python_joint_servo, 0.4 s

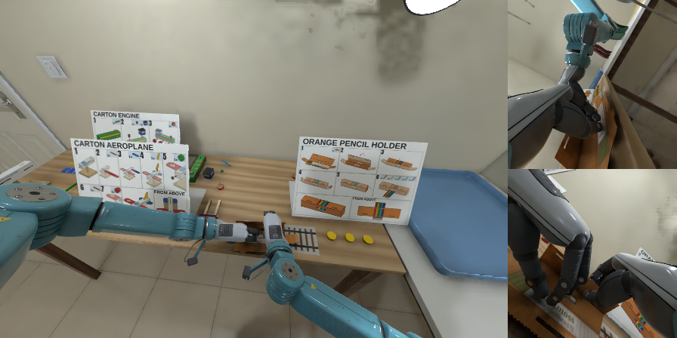R joints 22 17 -62 109 -45 -67 71, 478 -29 40, 58 4 -82, 82 4 58, 2, tips 15 41 123, 21 63 124, 5 54 125. L joints 81 38 -121 98 45 17 -2, 433 27 21, 31 -49 -82, 10 87 -48, 1, tips 16 -39 125, 21 -56 125, 4 -56 125. Torso joints 286. Base. Head 3 41. Camera 160 4 569, 75 4 -66, 5 -100 0
right.servo_j([0.386, 0.300, -1.086, 1.895, -0.793, -1.164, 1.247])
right.gripper.move(0.002)
right.move_thumb(0.015, 0.041, 0.123)
right.move_index(0.021, 0.063, 0.124)
right.move_middle(0.005, 0.054, 0.125)
left.servo_j([1.410, 0.664, -2.114, 1.704, 0.780, 0.304, -0.029])
left.gripper.move(0.001)
left.move_thumb(0.016, -0.039, 0.125)
left.move_index(0.021, -0.056, 0.125)
left.move_middle(0.004, -0.056, 0.125)
torso.move(0.286)
base.move(0.000, 0.000, 0.000)
head.move(0.050, 0.720)

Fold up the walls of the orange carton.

right.servo_j([0.405, 0.289, -1.052, 1.984, -0.638, -1.258, 1.112])
right.gripper.move(0.000)
right.move_thumb(0.015, 0.045, 0.122)
right.move_middle(0.005, 0.049, 0.122)
left.servo_j([1.403, 0.657, -2.118, 1.689, 0.779, 0.308, -0.028])
left.gripper.move(0.012)
left.move_thumb(0.017, -0.029, 0.127)
left.move_index(0.021, -0.055, 0.125)
left.move_middle(0.003, -0.056, 0.125)
